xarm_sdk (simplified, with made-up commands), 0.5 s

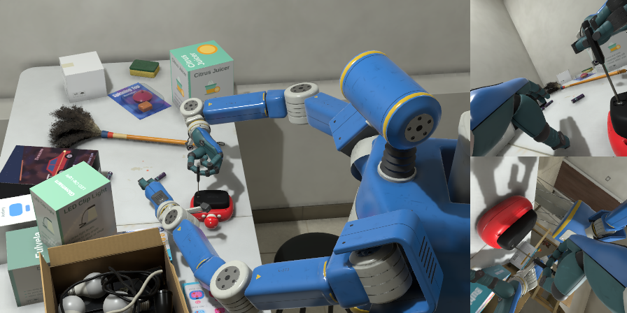R 523 -305 137, 31 94 -17, -95 31 -2, 0, tips 17 37 106, 19 54 108, 7 45 63. L 635 -290 50, 21 -62 -76, -65 49 -58, 85, tips 15 3 124, 21 -97 125, 4 -97 125. Base. Camera 262 1216 1363, 8 -79 -60, -99 -11 0
right.set_servo_cartesian([523.0, -305.1, 136.9, -173.5, 80.1, -101.6])
right.set_gripper_position(0)
right.move_thumb(17.4, 36.8, 106.2)
right.move_index(18.8, 53.8, 108.4)
right.move_middle(6.9, 45.3, 63.1)
left.set_servo_cartesian([634.8, -289.8, 49.8, -142.6, -17.7, -139.7])
left.set_gripper_position(750)
left.move_thumb(15.2, 3.1, 124.3)
left.move_index(21.1, -96.5, 125.4)
left.move_middle(4.2, -96.8, 125.2)
base.move(0.0, 0.0, 0.0)

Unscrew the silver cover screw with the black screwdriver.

right.set_servo_cartesian([523.2, -305.4, 140.8, -173.9, 80.1, -102.0])
right.set_gripper_position(2)
right.move_thumb(19.9, 46.8, 101.2)
right.move_index(21.8, 41.7, 99.3)
left.set_servo_cartesian([634.9, -289.7, 49.9, -142.6, -17.7, -139.7])
left.set_gripper_position(751)
left.move_thumb(15.3, 2.9, 123.9)
left.move_index(21.1, -96.7, 125.3)
left.move_middle(4.2, -97.0, 125.2)
base.move(-0.1, -0.1, 0.0)
